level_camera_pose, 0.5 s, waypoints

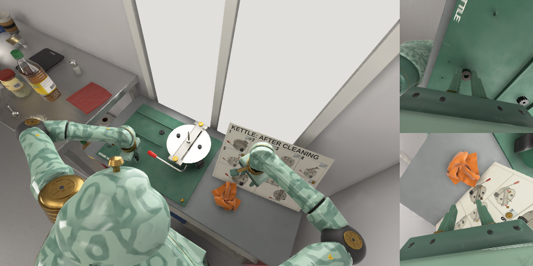R 214 797 283, 1 100 1, -52 0 85, 44. L -293 930 428, -1 100 0, 26 0 96, 21. Base. Camera 966, 2 85 53, 100 -2 0
R553699321501600501448500585044 L427733357499600500526500596021 B500500500

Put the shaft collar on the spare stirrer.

L441712360500600500526500596011
